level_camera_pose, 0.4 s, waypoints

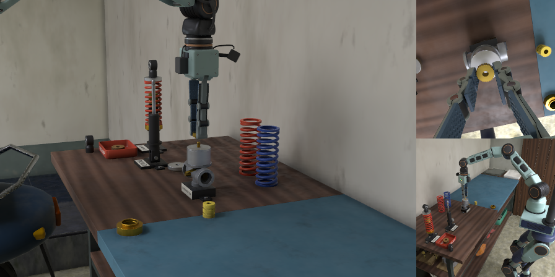R -20 280 1260, 0 100 0, 38 0 -92, 27. Base. Camera 441, 0 24 97, 100 -1 0
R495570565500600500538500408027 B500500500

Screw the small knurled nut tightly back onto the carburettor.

R495572565501600500538500408000
